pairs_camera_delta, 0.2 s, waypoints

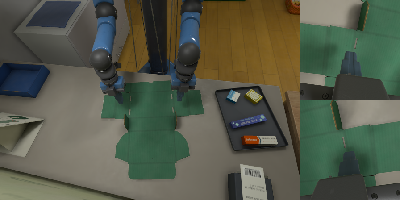R -137 0 730, 18 65 74, -98 9 16, 0. L 133 -12 708, 0 66 75, -100 0 -1, 0. Base. Camera 719, -9 -48 -87

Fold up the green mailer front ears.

R: position x=-11 y=-41 z=+30 rotation rx=+0.9 ry=-5.0 rz=+2.7 | L: position x=+12 y=-42 z=+28 rotation rx=+1.2 ry=+5.1 rz=-3.0 | base forward=+0 left=+0 turn_left=+0.0
